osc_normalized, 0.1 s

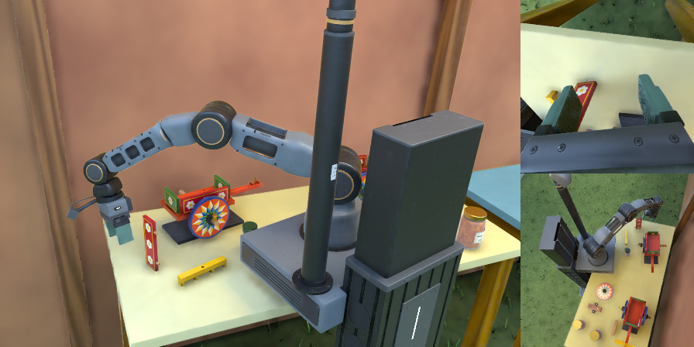R 443 406 834, -26 -8 -96, 97 -3 -25, 74. Base. Camera -680 787 1585, 72 -54 -44, -59 -81 4

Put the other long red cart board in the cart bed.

[0.017, -0.019, -0.003, 0.087, 0.053, 0.157, -0.56, 0.000, 0.000, 0.000]
